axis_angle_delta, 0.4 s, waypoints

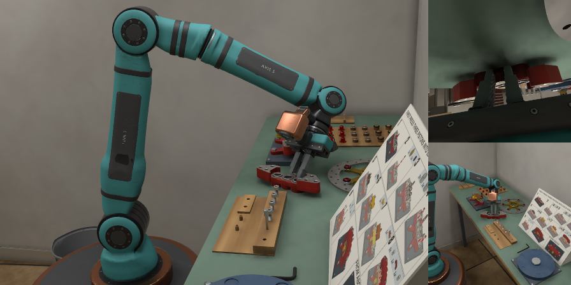R 588 -71 21, -43 -57 -71, 80 -60 0, 16. Camera 550 -1178 505, -15 94 -32, 99 12 -9

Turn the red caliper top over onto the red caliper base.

position: 0.1 -0.1 1.8; rotation: 0.72 -0.30 0.63 0.6; gripper: 0.0
